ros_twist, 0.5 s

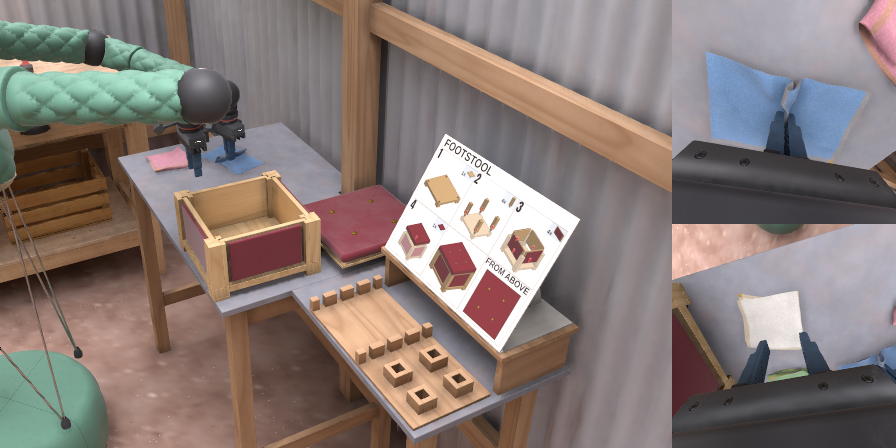R 623 -123 116, 0 -1 -100, 2 100 -1, 43. L 812 93 14, 0 0 -100, -29 96 0, 3. Base. Camera 44 -1941 1103, 42 74 -53, 87 -49 1

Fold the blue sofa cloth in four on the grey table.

right_twist: {linear: {x: 0.000, y: 0.000, z: 0.000}, angular: {x: 0.00, y: 0.00, z: 0.00}}
right_gripper: {position: 0.043}
left_twist: {linear: {x: 0.000, y: 0.000, z: 0.019}, angular: {x: -0.06, y: 0.00, z: 0.00}}
left_gripper: {position: 0.006}
cmd_vel: {linear: {x: 0.000, y: 0.000}, angular: {z: 0.000}}
